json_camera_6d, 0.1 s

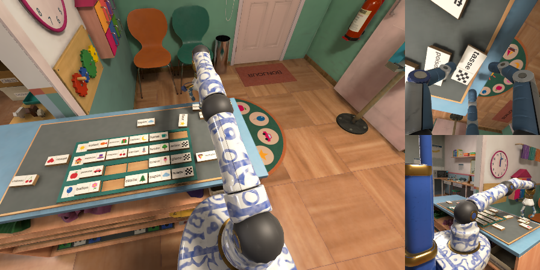R -11 -179 919, -1 61 79, -4 -79 61, 65, tips 0 -41 147, 35 20 146, -35 20 146. Base. Camera 663, 0 -62 -79
{"arm": {"position": [-0.011, -0.179, 0.919], "rotation": [-0.999, 0.023, -0.035, -0.040, -0.791, 0.610], "gripper": 0.065, "thumb": [0.000, -0.041, 0.147], "index": [0.035, 0.020, 0.146], "middle": [-0.035, 0.020, 0.146]}, "base": [0.000, 0.000, 0.000]}

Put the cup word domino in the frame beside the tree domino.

{"arm": {"position": [-0.012, -0.177, 0.921], "rotation": [-0.999, 0.024, -0.036, -0.041, -0.792, 0.609], "gripper": 0.065, "thumb": [0.000, -0.041, 0.147], "index": [0.035, 0.021, 0.146], "middle": [-0.035, 0.020, 0.146]}, "base": [0.000, 0.000, 0.000]}
